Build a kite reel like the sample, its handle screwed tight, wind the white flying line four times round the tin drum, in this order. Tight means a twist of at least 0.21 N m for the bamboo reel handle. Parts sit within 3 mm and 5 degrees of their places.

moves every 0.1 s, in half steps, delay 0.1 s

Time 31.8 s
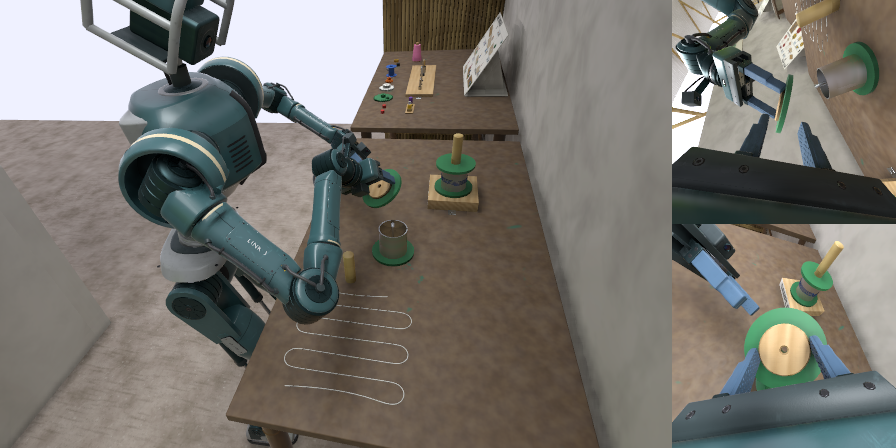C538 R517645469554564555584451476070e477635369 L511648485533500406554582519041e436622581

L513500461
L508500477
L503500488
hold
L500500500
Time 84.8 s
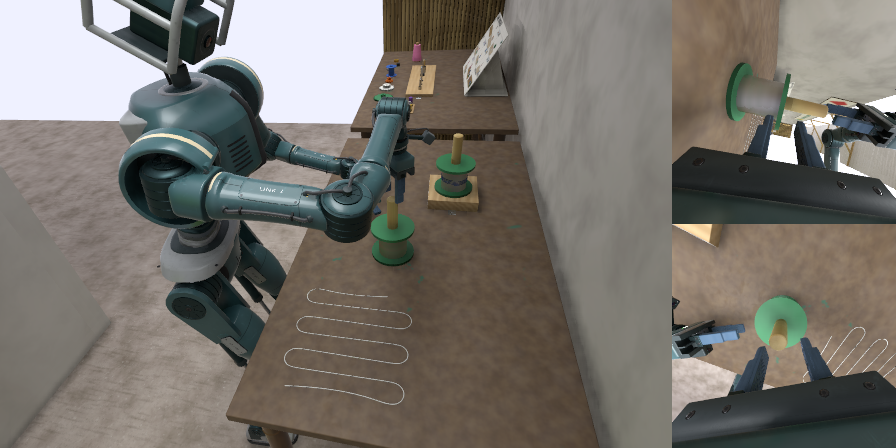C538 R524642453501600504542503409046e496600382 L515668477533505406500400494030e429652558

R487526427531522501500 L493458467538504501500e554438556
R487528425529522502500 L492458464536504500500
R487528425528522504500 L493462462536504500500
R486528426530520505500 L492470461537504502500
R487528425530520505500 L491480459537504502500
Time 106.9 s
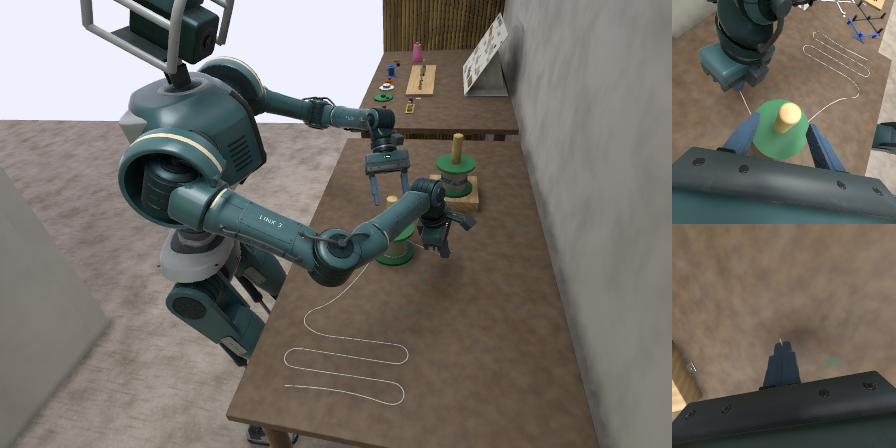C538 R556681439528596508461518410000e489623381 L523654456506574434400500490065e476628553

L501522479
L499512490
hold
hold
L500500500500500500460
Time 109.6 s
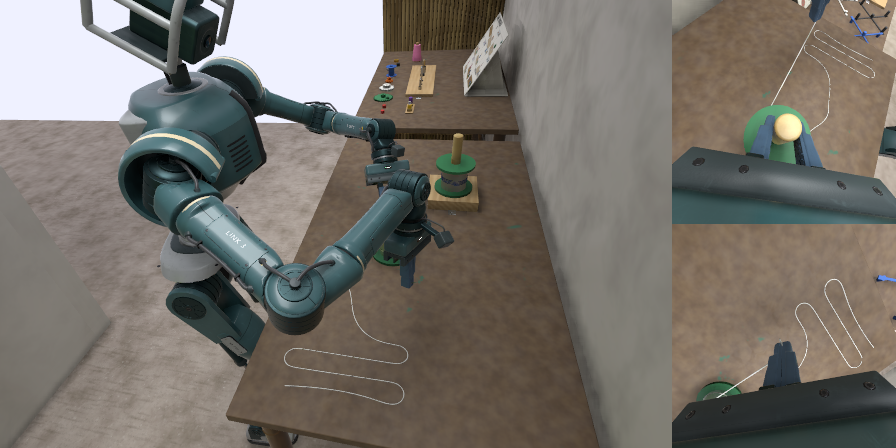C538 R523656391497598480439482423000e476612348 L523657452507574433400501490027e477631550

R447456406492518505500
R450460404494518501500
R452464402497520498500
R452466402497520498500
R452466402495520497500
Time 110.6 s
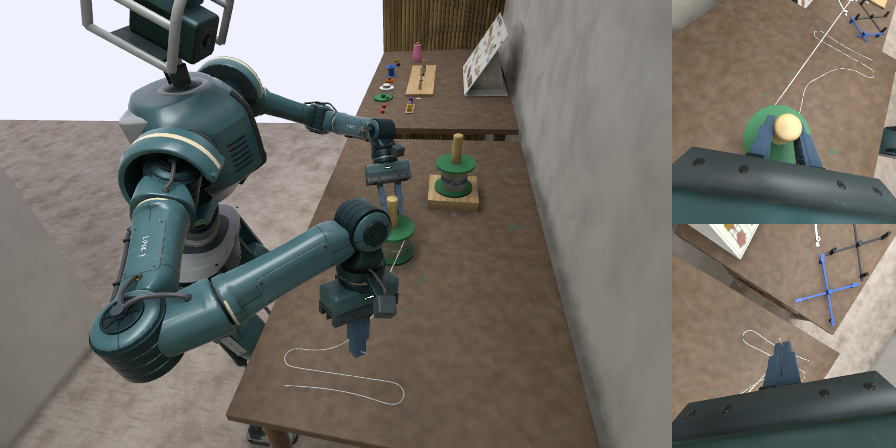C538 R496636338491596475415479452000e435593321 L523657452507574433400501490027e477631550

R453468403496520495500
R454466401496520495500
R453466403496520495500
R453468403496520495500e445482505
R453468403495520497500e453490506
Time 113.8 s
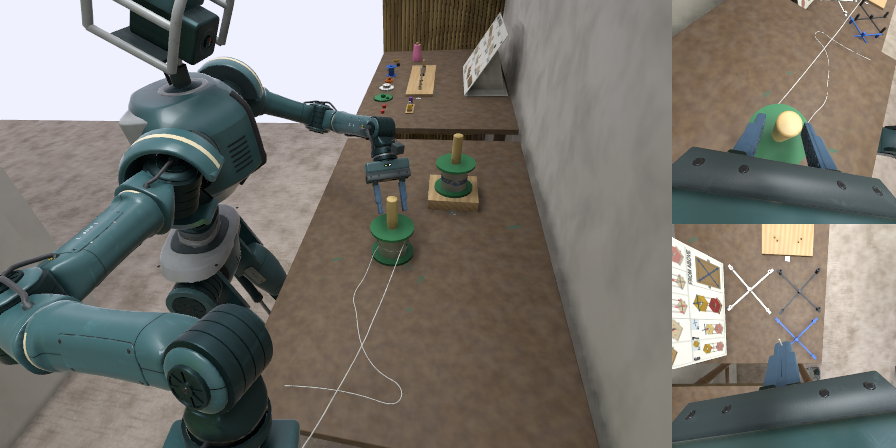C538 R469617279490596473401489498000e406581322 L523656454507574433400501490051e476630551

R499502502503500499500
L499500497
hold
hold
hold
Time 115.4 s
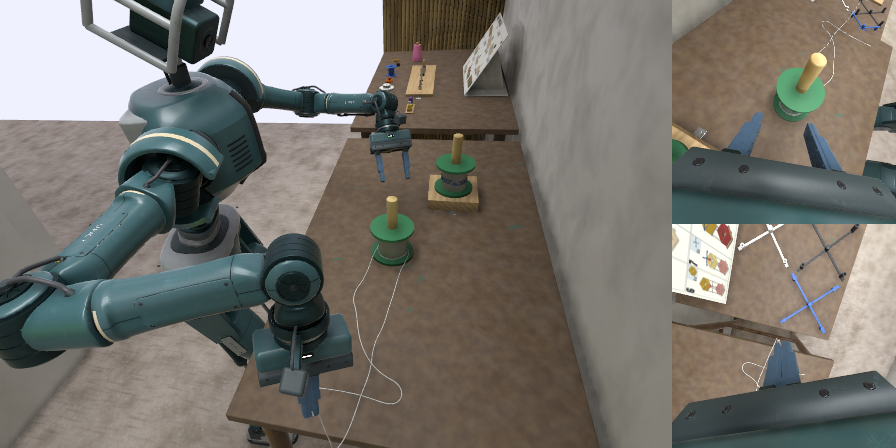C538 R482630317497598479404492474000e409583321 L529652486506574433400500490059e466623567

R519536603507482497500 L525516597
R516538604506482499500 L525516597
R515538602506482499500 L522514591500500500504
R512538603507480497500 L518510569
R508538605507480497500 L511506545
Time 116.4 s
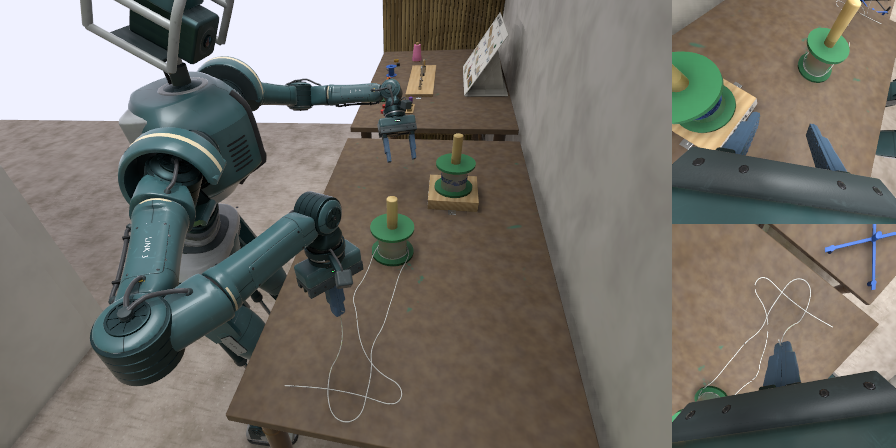C538 R489650374507599490419500442000e437596322 L538657519507574433400500490066e461619572

R506538604505480496500
R506538604503480495500 L500500500
R506538604503482495500
R506538604505482496500
R507538603503480495500e572544573
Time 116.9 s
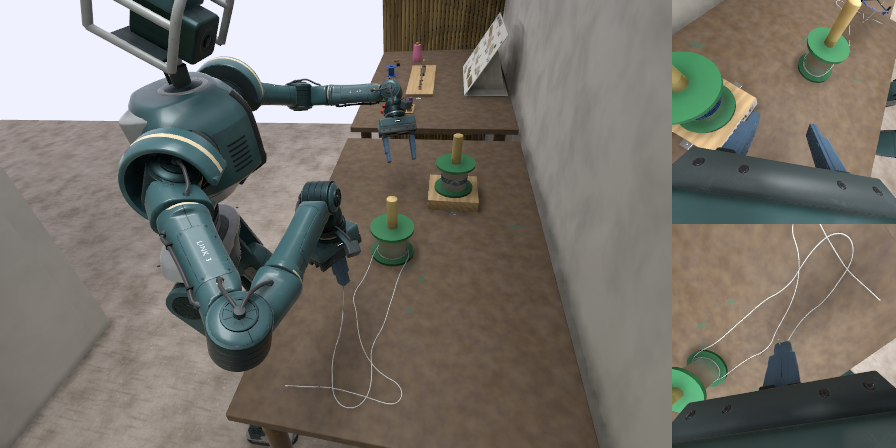C538 R491661403513599495430505428000e461610334 L538657518507574433400500490066e461619572

R506538604503480495500e566540578
R508538605503482495500
R506538604503482495500
R506538604504482493500
R506536604504482493500
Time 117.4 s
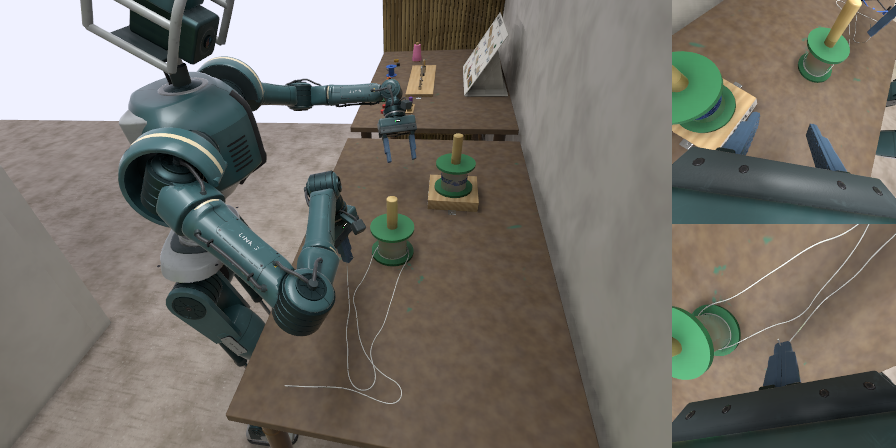C538 R494671432517598500444510417000e478622357 L538657518507574433400500490066e461619572

R506536604503482495500
R508532605502482494500e526518593
R509526604502486494500e522512595
R512516603503492495500e515508595
R519508603502496497500
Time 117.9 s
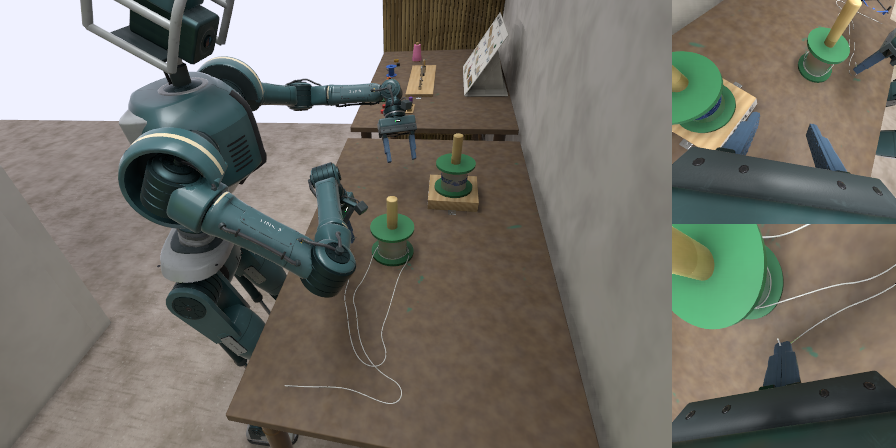C538 R496680460522597505459514410000e486629382 L538658518507574433400500490066e461619572

R531502599502498497500
R545500593503500495500
R560498584503500495500
R574498574503500495500
R588498559502500494500
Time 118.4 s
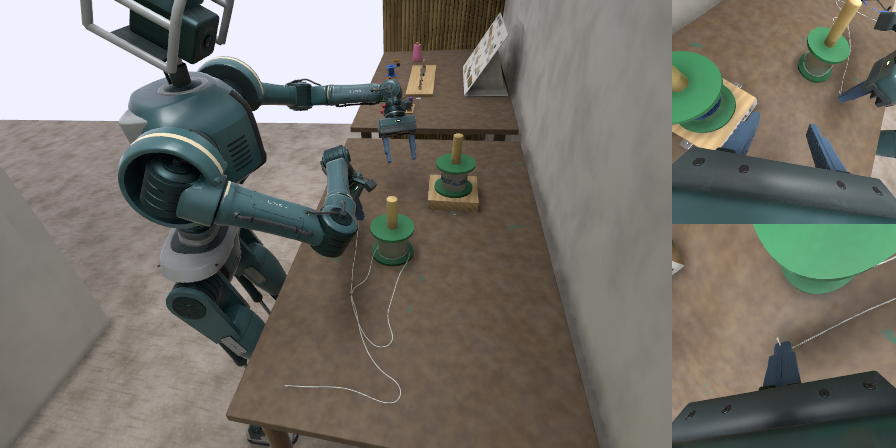C538 R506682487525596507461517409000e488628408 L538658518507574433400500490066e461619572

R598498544502500494500
R605500525503500495500
R608500506
R607498486502500497500
R603498469503500495500
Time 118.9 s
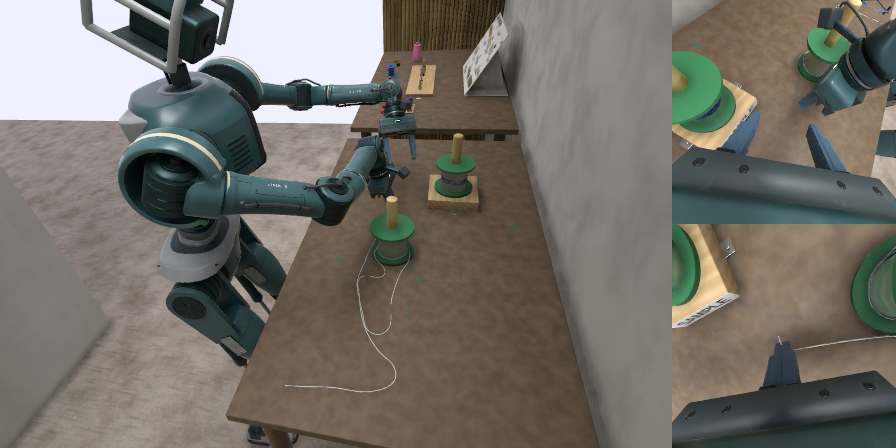C538 R531682497529595508462519409000e487621424 L538657518507574433400500490066e461619572

R599498450
R591498437
R579500425501502498500
R567500415
R552498405
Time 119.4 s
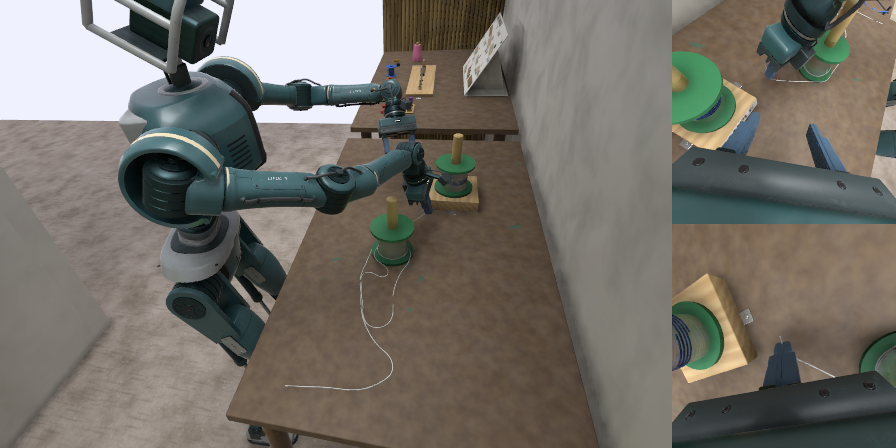C538 R556681483531595509462520410000e489616424 L538657518507574433400500490066e461619572

R536500400500500500500
R515500396499500502500
R497500394498500503500
R478500398500500504500
R463498402500502504500
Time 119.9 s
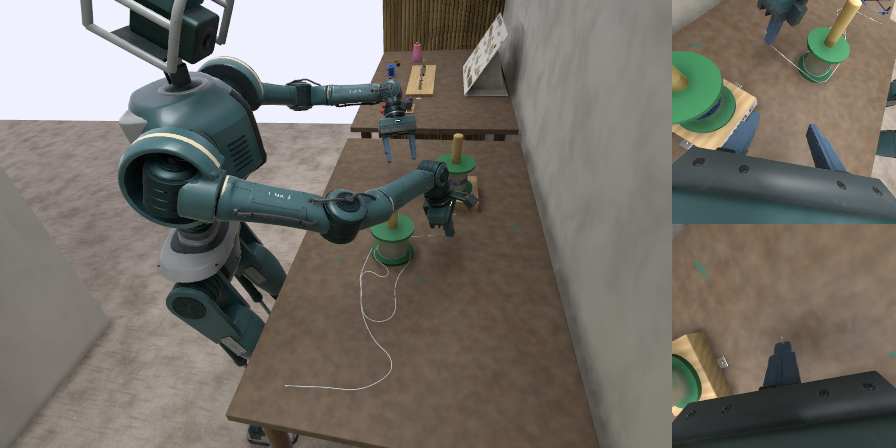C538 R563681456530595508462520410000e493618400 L538658518507574433400500490066e461619572

R450494404498504503500
R444490406497506505500
R441486407497510505500
R440482409497512505500
R440482409497512505500
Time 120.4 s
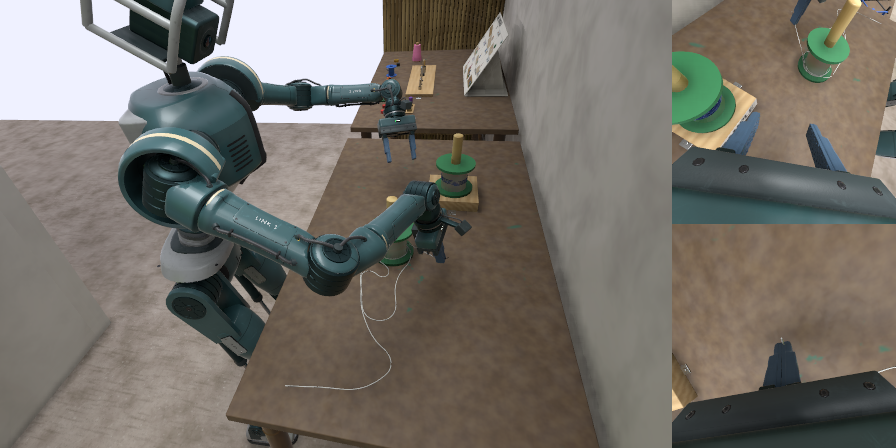C538 R550679430528596505457517411000e487619369 L538657518507574433400500490066e461619572

R440480409497512505500
R440480409497512505500
R440480409497512505500
R440482409495512504500
R440482409496512502500
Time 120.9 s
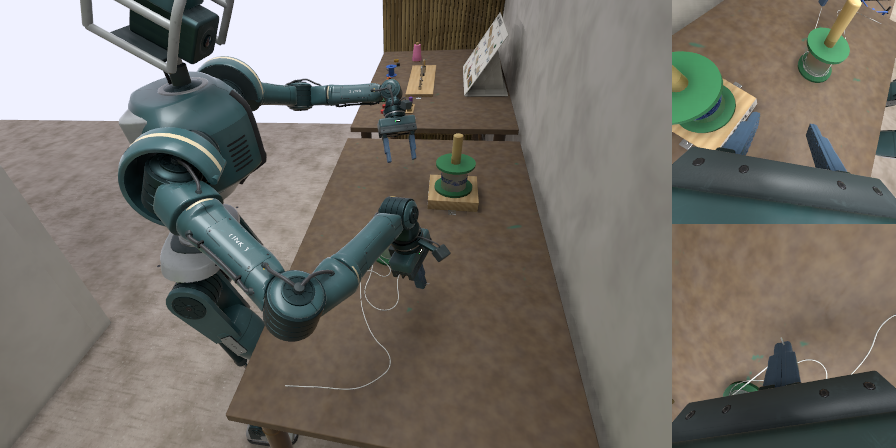C538 R533673405525597500447513416000e473615346 L538657518507574433400500490066e461619572

R440480409496512502500
R440480409497512505500
R441480407497512505500
R441480407496512502500
R440482409496510502500
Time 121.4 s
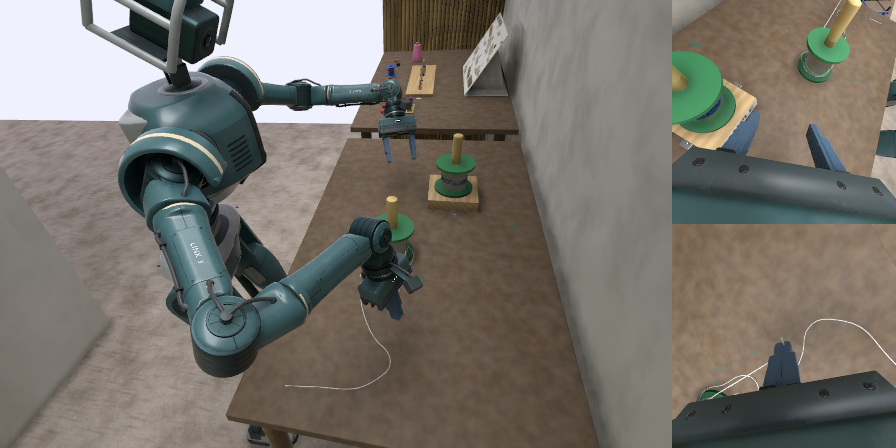C538 R517668380522597494438509422000e453607329 L538657518507574433400500490066e461619572

R440480409495510504500
R440480409495512504500
R440480409496512502500
R445482412496512502500
R449484417496512502500
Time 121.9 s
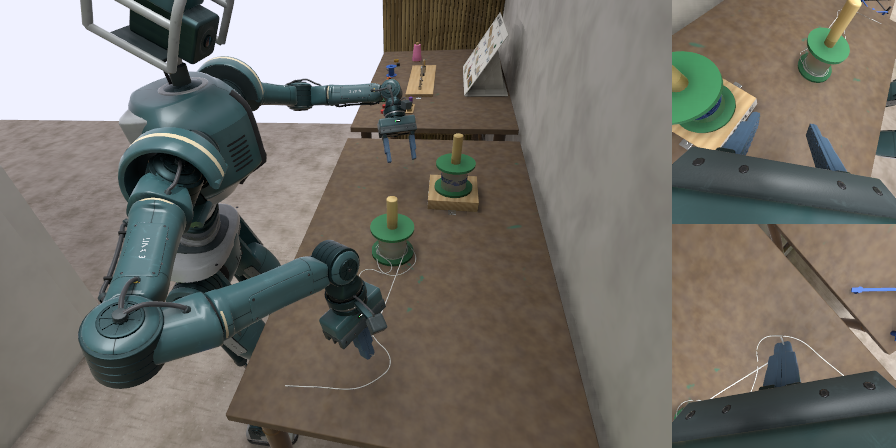C538 R500662354519597488430505429000e428593320 L538657518507574433400500490066e461619572

R461492427496512502500
R472496437494512501500
R478498443494510501500e467486503
R480500446496510502500
R486500460497508501500
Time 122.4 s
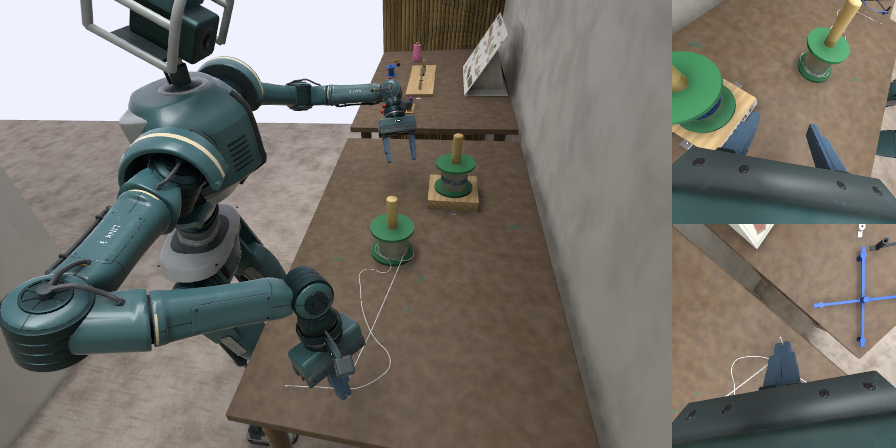C538 R490660335516597482423501437000e413584320 L538658518507574433400500490066e461619572

R490500472497506501500
R495500485
hold
hold
hold
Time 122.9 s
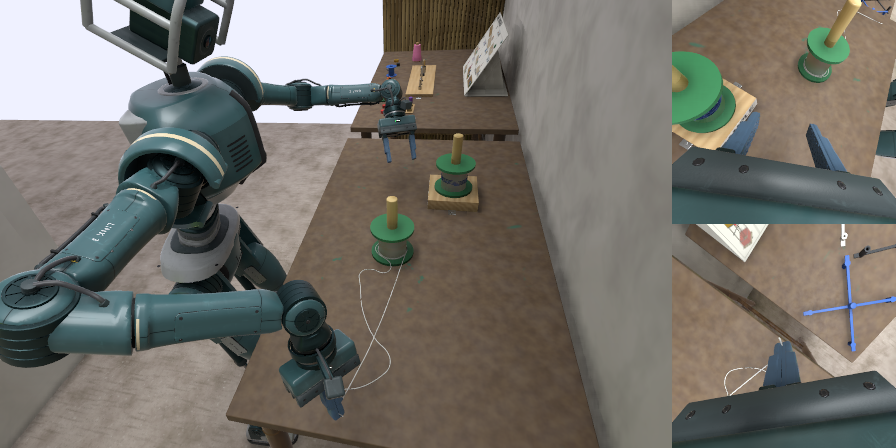C538 R487660329515597480420500440000e410582321 L538657518507574433400500490066e461619572

hold
R500504522500498500500
R501508546502496501500
R504512574503492499500
R507516600504488500500
R507518611504486500500
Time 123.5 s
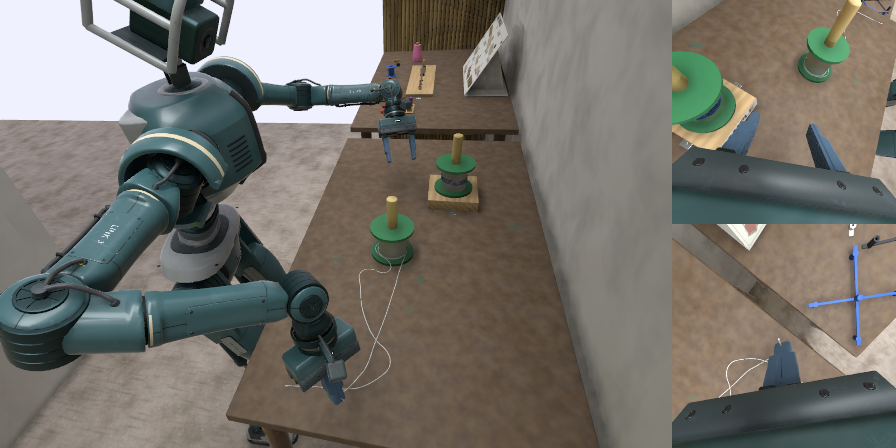C538 R488662338516597481422501438000e414584320 L538657518507574433400500490066e461619572

R507518611504488500500
R508518613504488500500
R508520613504486500500
R505520613506486499500
R505518613506488499500e585558527
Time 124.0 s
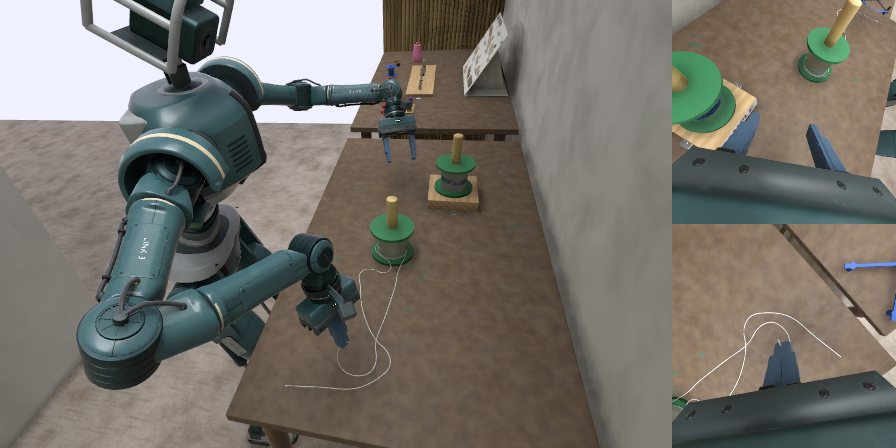C538 R490667369517598487430503428000e432597321 L538657518507574433400500490066e461619572

R507518614506488499500e592558538
R508518613504486500500
R505518613504486500500
R505520613504486498500
R505520613504486498500
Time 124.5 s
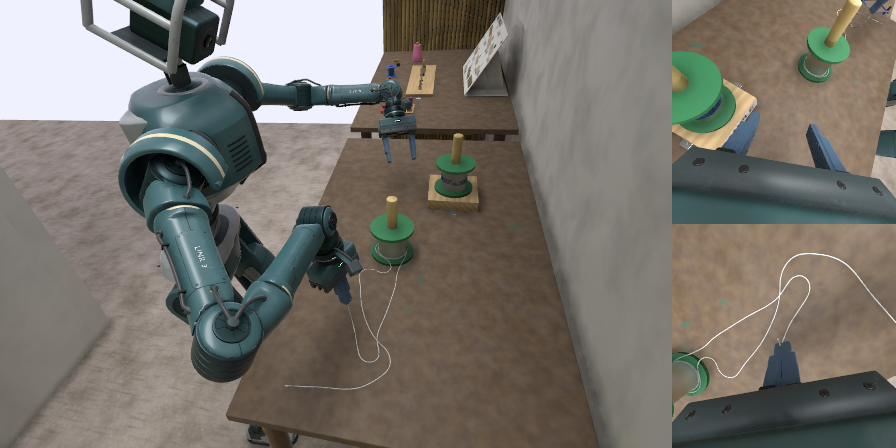C538 R492672400519598494440507421000e456613333 L538657518507574433400500490066e461619572

R507518611506488499500e572546584
R507518611506488499500
R508516613504486498500
R505518613504486498500
R505518613506488499500
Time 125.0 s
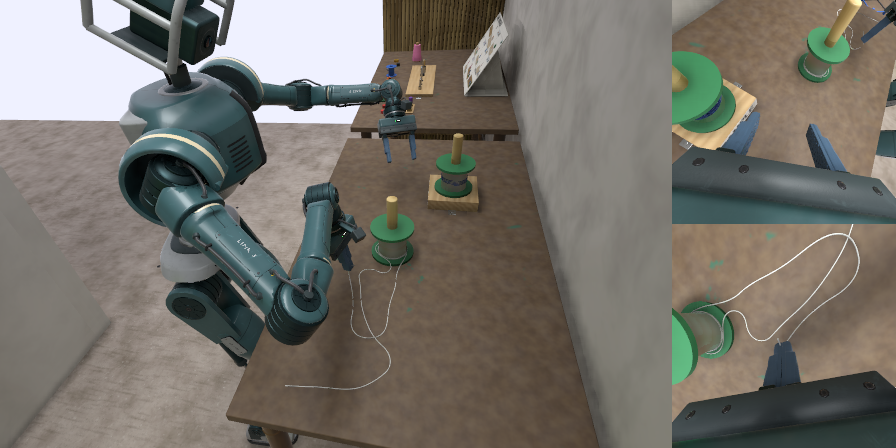C538 R494677431521598500450510414000e475627356 L538657518507574433400500490066e461619572

R505518613506488499500
R508516613505488496500
R509510611503490495500e524508599
R513506609e519500600
R523502605502498497500e512496599
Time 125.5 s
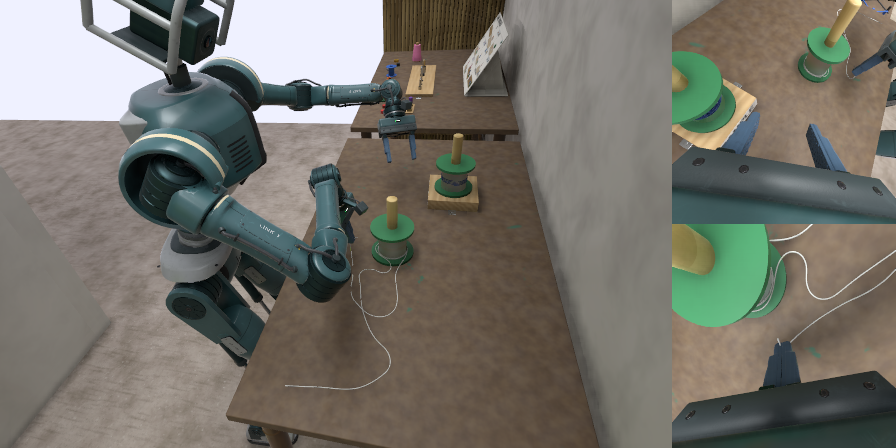C538 R496681462523597505460514410000e484633384 L538658518507574434400500490066e461619572

R535500601503500495500
R550500592503500495500
R567498584503500495500
R582498568503500495500
R594500554503500495500
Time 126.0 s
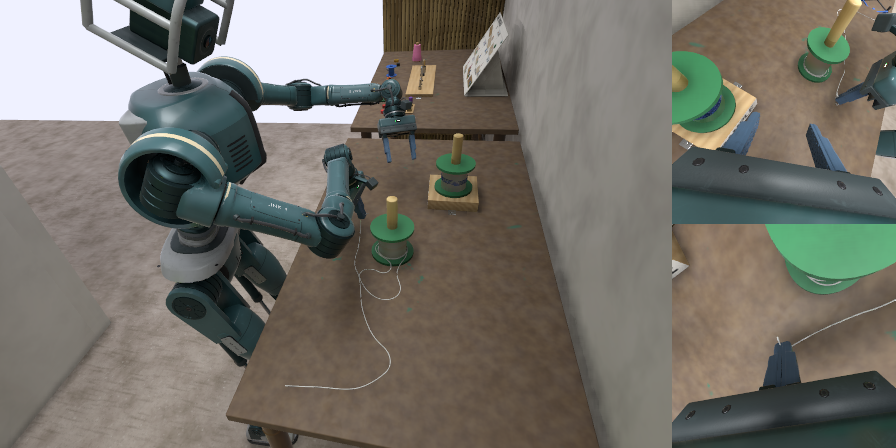C538 R507682488526596507461517409000e486630410 L538658518507574433400500490066e461619572

R603500536503500495500
R608498517503500495500
R610498495503500495500
R608500477
R604500458500500496500
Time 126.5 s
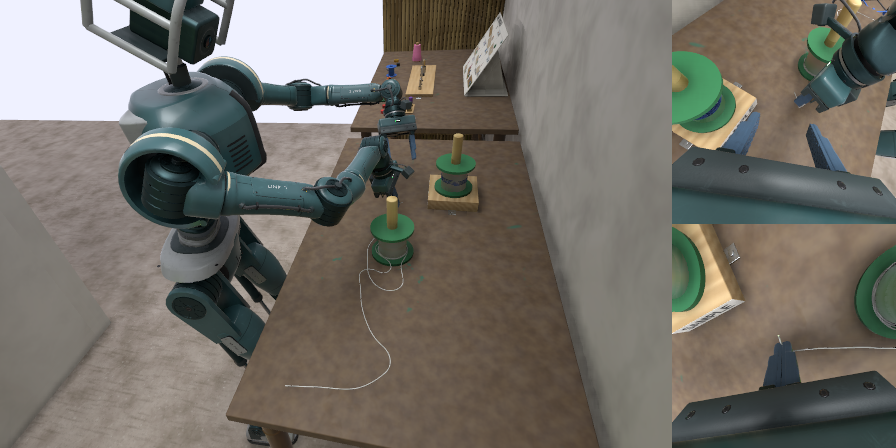C538 R534681496529595508462519410000e486622424 L538657518507574433400500490066e461619572

R596498443500500496500
R586500427
R574500415
R558500407
R544498400
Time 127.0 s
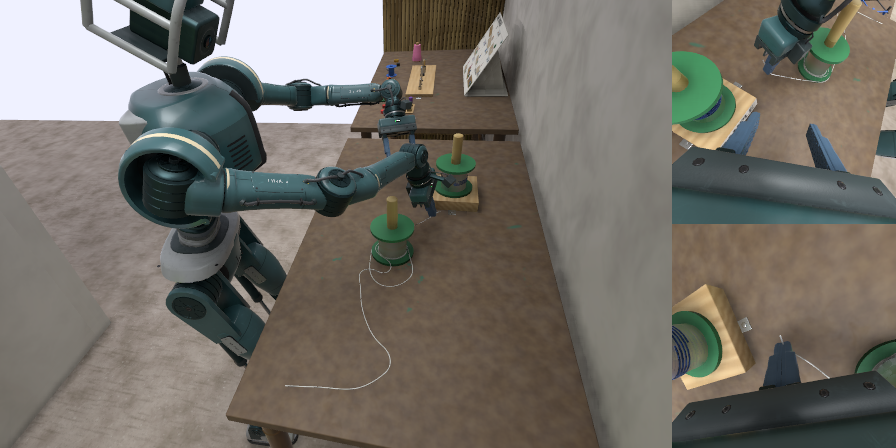C538 R558681480531595508462520410000e489617423 L538657518507574433400500490066e461619572

R524500394502500501500
R504502391501500503500
R483502394500500504500
R464500401497500505500
R452500409
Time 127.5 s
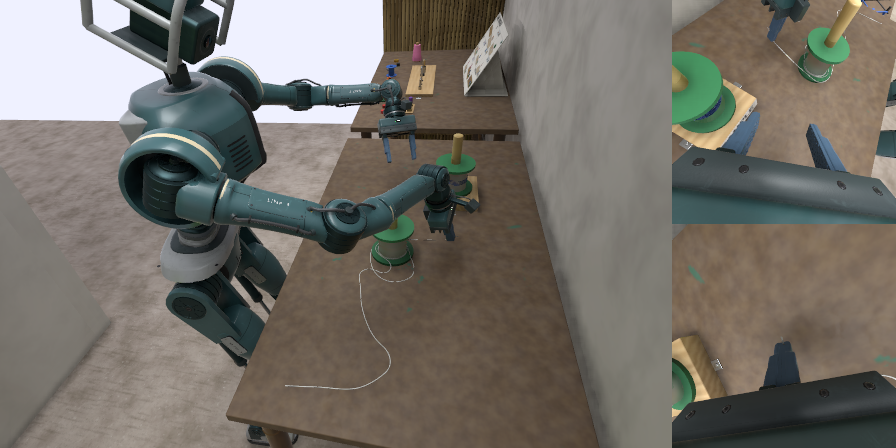C538 R562681452530595509462520410000e492620395 L538657518507574433400500490066e461619572

R443502418496502502500
R439502425493502503500
R439502429493500503500
R439502429493500503500
R439502429493502503500
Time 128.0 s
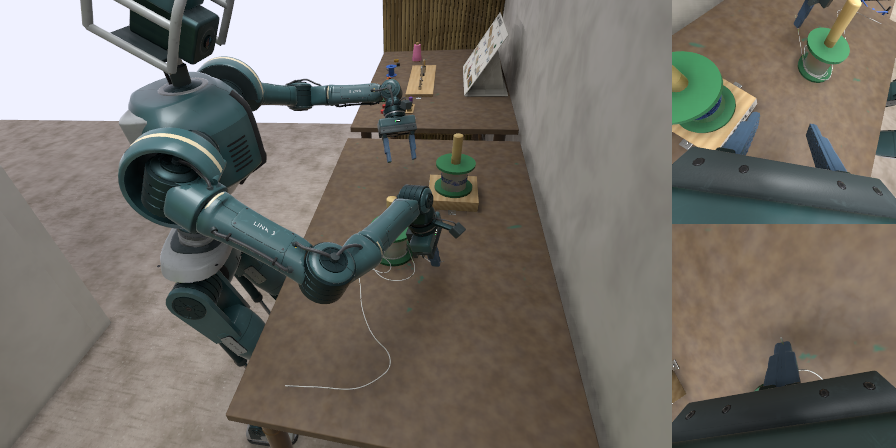C538 R547681429528596504461515409000e485622368 L538658518507574433400500490066e461619572

R437502431492502502500
R437502431492500502500
R437502431494500501500
R439502429494502501500
R439502429493502503500
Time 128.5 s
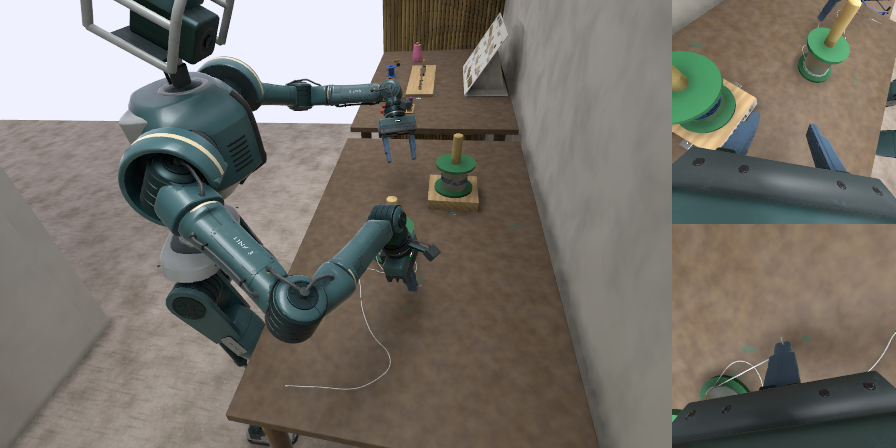C538 R530681410527596498461510409000e473621349 L538658518506574433400500490066e461619572

R437502431493500503500
R439500432493500500500
R441500433493502500500
R454502446494502501500
R471502464496500502500
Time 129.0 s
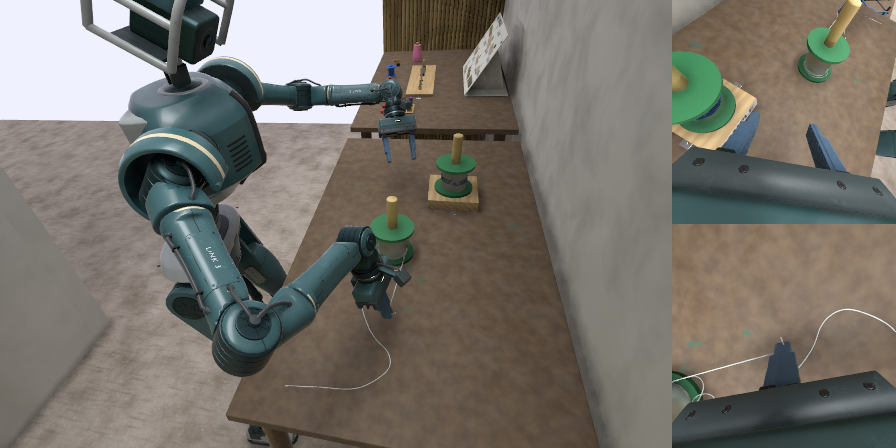C538 R513682392527596492459504409000e457616334 L538657518507574433400500490066e461619572

R485500483
hold
hold
hold
hold
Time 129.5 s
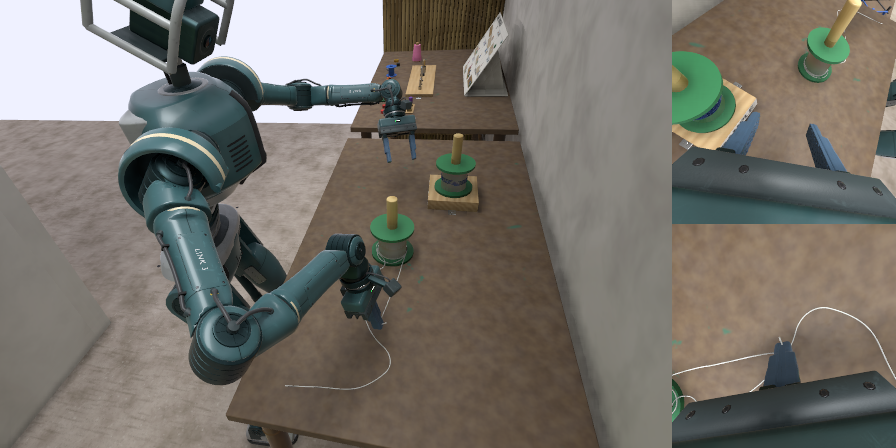C538 R509682387526596490459502409000e453614331 L538657518507574433400500490066e461619572

hold
hold
R497500519502500501500
R493500543
R487500572504500500500
R481500595506500502500
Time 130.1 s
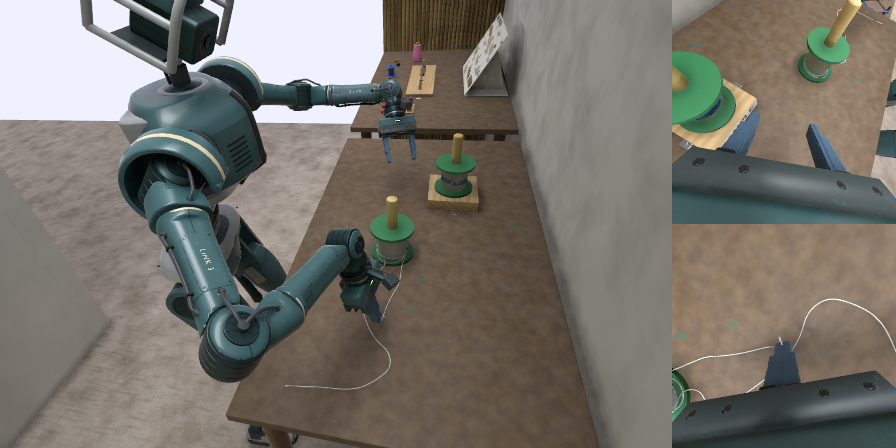C538 R508682393526596491459503409000e455616333 L538657518507574433400500490066e461619572

R481500607508500503500
R480500611508498503500e556538565
R480500611508498503500e554536571
R482498610506500502500e548538576
R480500608506500502500e542536579
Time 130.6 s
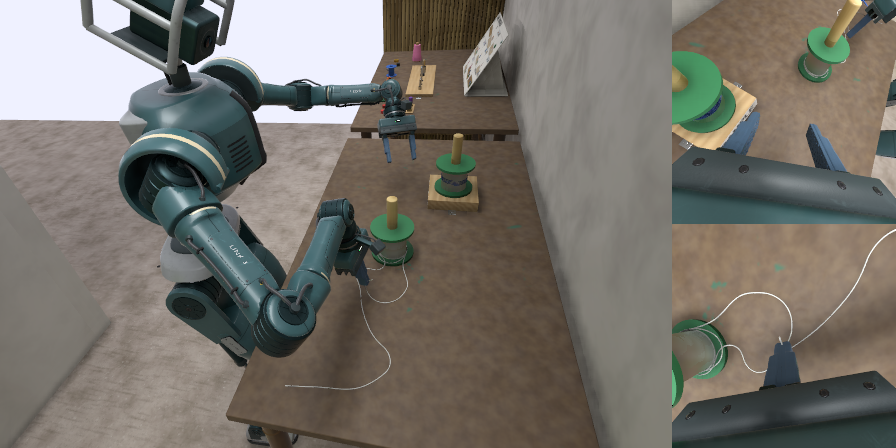C538 R503682422524597499460508409000e469626348 L538658518506574433400500490066e461620572

R480500608509498501500
R479500610508498503500
R480498608508500503500
R481500607
R484502606502500504500
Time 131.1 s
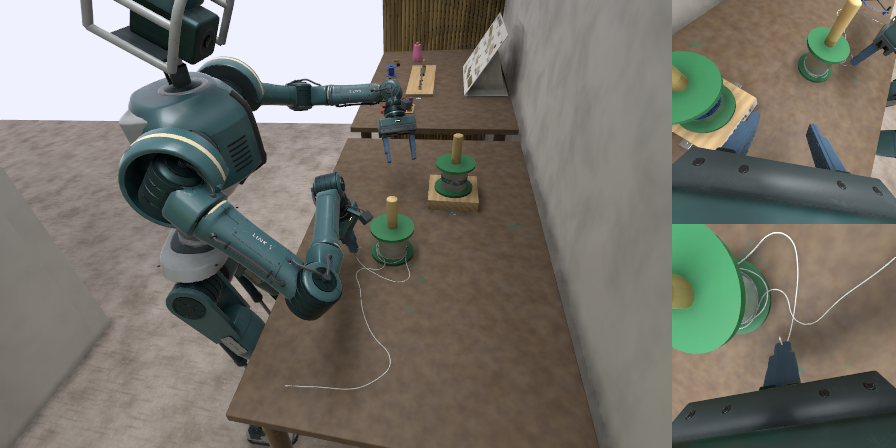C538 R497681452522597505460514409000e478635372 L538658518507574433400500490066e461619572

R495502604
R509502604500498504500
R528502597500498504500
R546502591500500504500
R565502576500500504500
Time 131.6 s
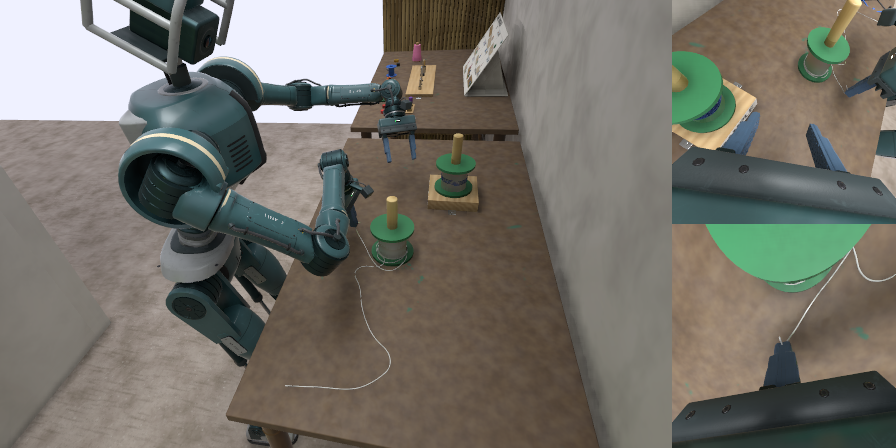C538 R500682480518598504460511409000e483637401 L538657518507574433400500490066e461619572

R579502558500500504500
R593502536500500504500
R600502515501500506500
R601504487501500506500
R594504465498500506500
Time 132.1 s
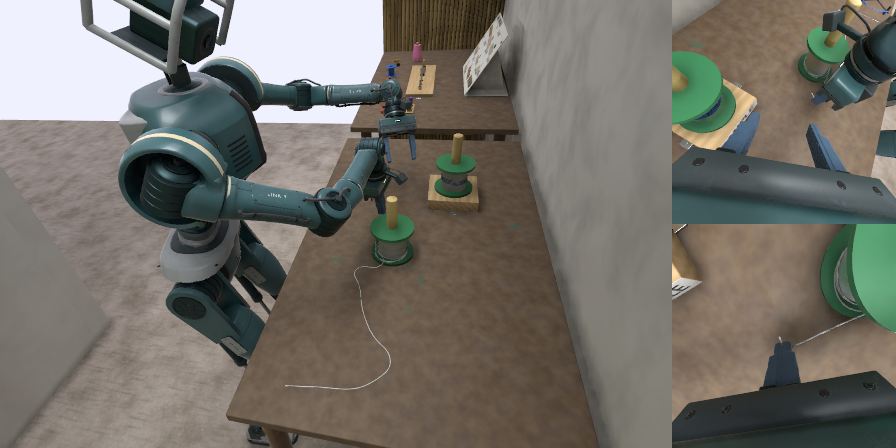C538 R523683491512599503459507409000e485627420 L538657518507574433400500490066e461619572

R583506453500500504500
R568506454501500503500
R555510455
R546510463
R535508472
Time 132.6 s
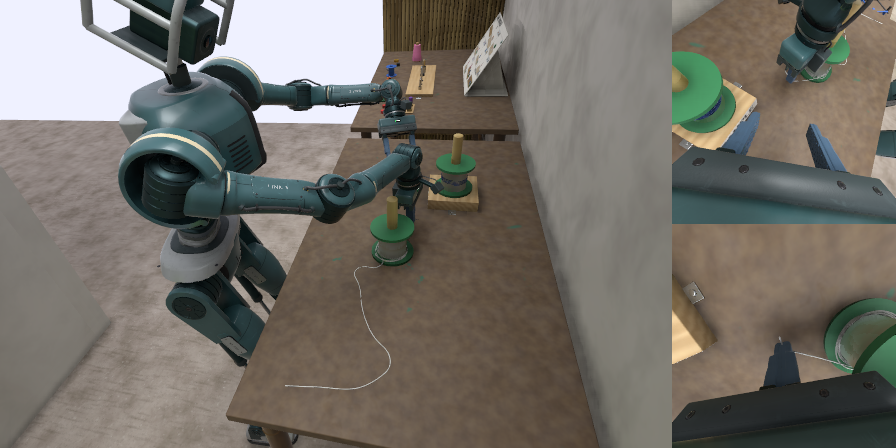C538 R541685480508600502459505409000e487620423 L538657518507574433400500490066e461619572

R524504482
R511502490
hold
hold
R500502500500500500522
hold
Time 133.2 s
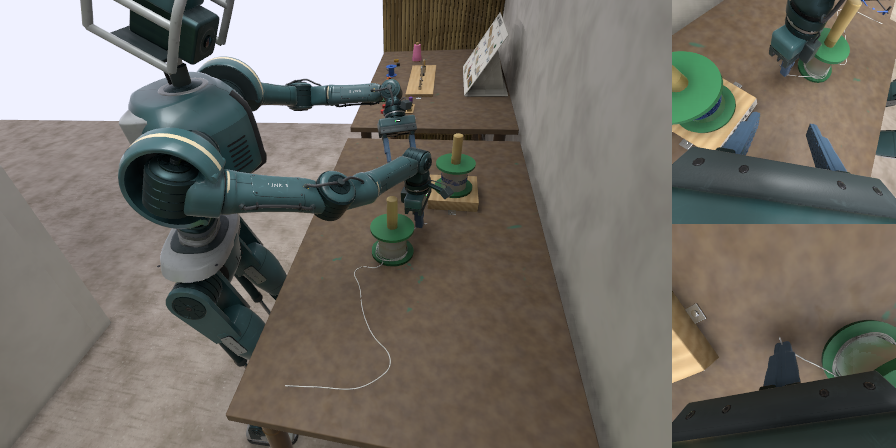C538 R546686476508600502459505409000e488619423 L538657518507574433400500490066e461619572

hold
hold
R500498500
R500488500
R501476498
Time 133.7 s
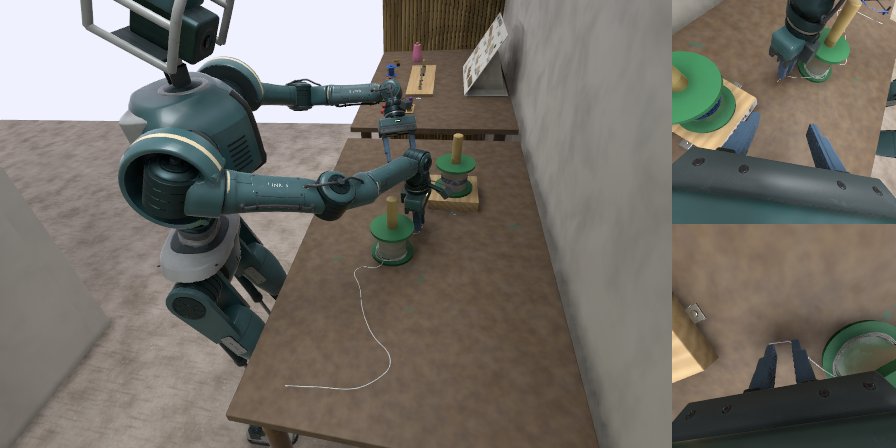C538 R546686476508600502459505409022e488619423 L538657518507574433400500490066e461619572

R500458496
R505446489500500500507
R511448469499498497500
R517454449498498496517
R522462429496496495500
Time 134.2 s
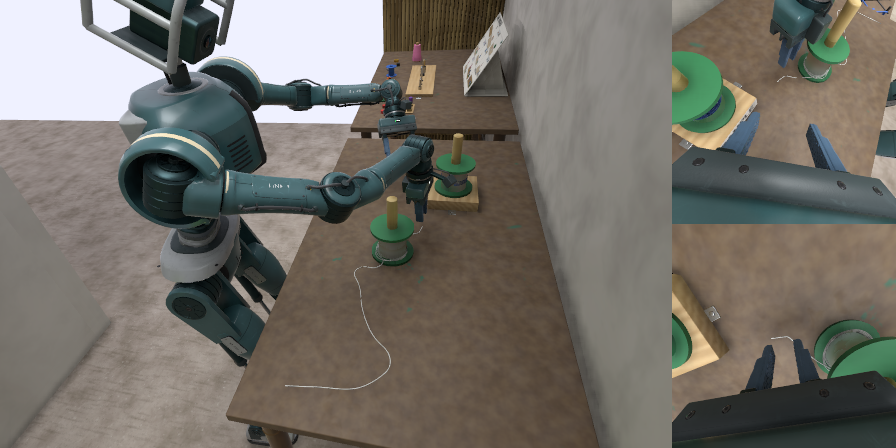C538 R547675473509600502460506409029e491617416 L538657519507574433400500490066e461619572

R522468414495494492510
R512472408495494492500
R502472408495494492500
R488470411495496492500
R476468413495496492500e485506405
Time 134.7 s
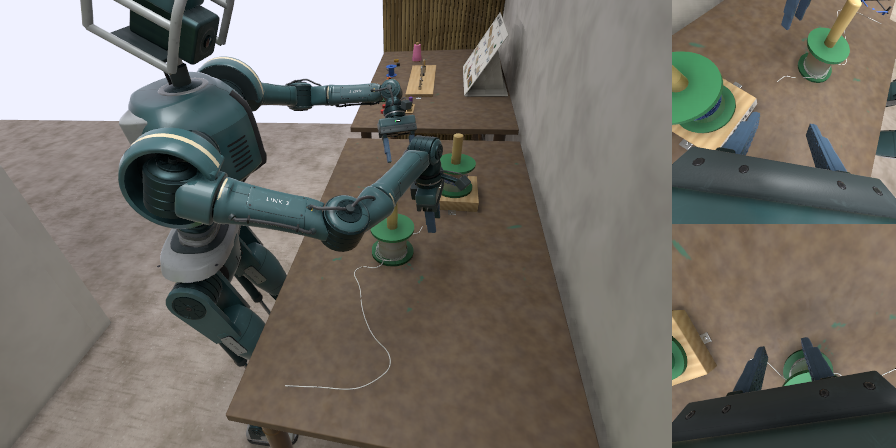C538 R550666451516599499465505407048e494616393 L538657518507574433400500490066e461619572

R464470415495494492500e477506407
R457470415494494494503
R451468418494494494500
R448468419495496492500
R445468419495496492500
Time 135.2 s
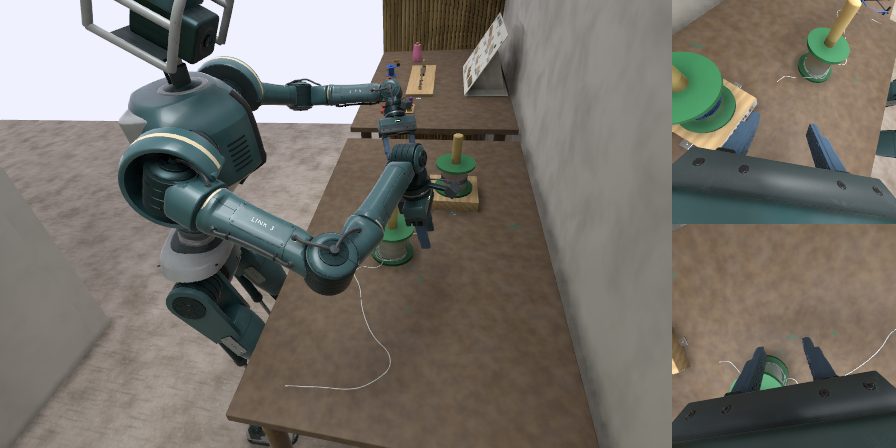C538 R540657427524597496470503405051e487616367 L538657518507574433400500490066e461619572

R443468418494494494500
R444468421494494494500
R446468425494496494500
R458476440495498497500
R473486461497498498500
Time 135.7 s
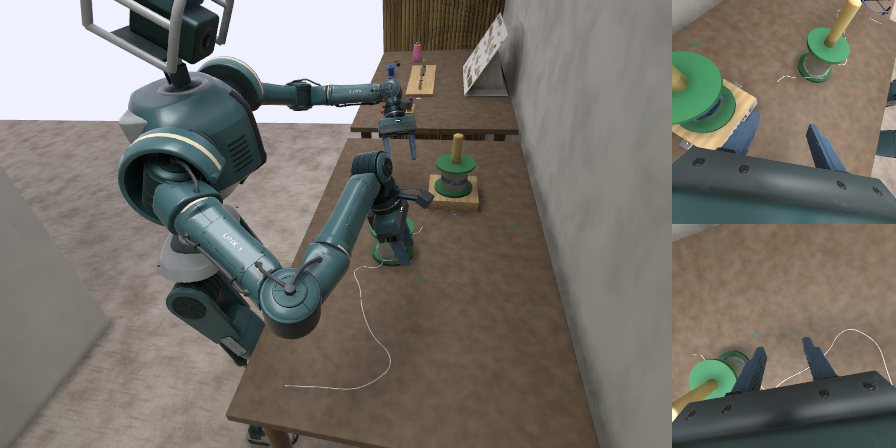C538 R525648405532594492474501403051e473612344 L538657518506574433400500490066e461619572

R488494482
hold
hold
hold
hold
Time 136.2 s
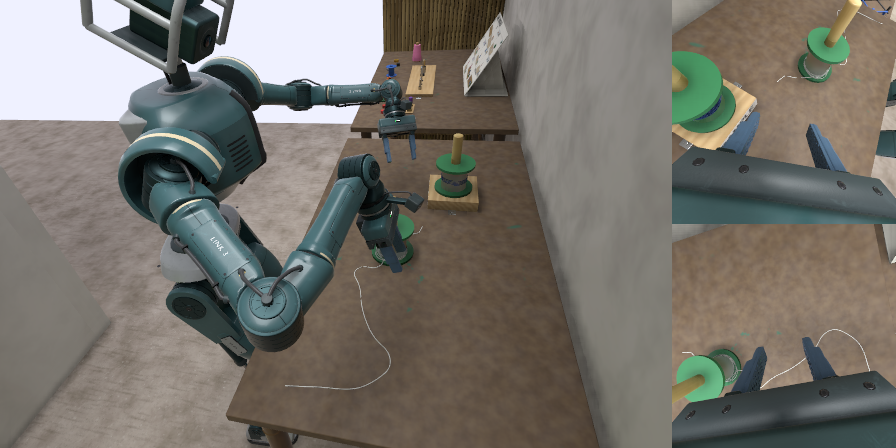C538 R521646400533594491475500403051e469610340 L538658518507574433400500490066e461619572

hold
hold
hold
hold
hold
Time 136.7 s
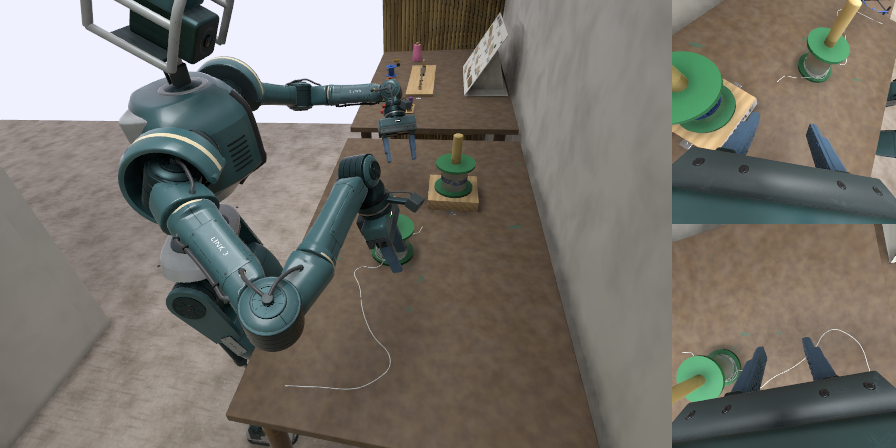C538 R521646400533594491475500403051e469610340 L538657518507574433400500490066e461619572

done
